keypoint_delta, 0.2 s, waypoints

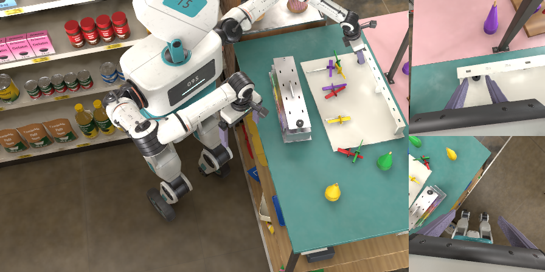R 42 1361 808, 0 100 0, -76 0 -64, 128. L 589 1669 1359, 37 93 6, 18 0 -98, 52. Base. Camera 1728, -5 86 50, 100 6 0

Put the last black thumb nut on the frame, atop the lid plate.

R500500500 L506517501 B500500500
